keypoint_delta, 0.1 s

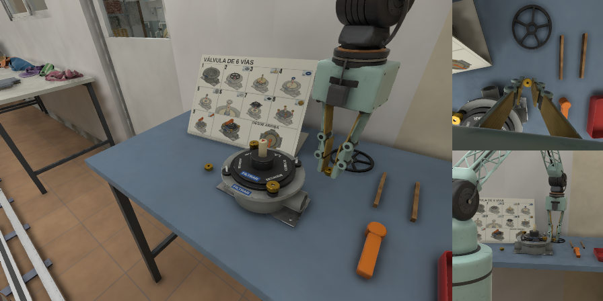R 237 337 433, -1 100 -1, 64 0 -77, 22. Base. Camera 406, -3 54 84, 100 6 0

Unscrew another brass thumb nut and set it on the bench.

R504514501518501497488500503 B500500500
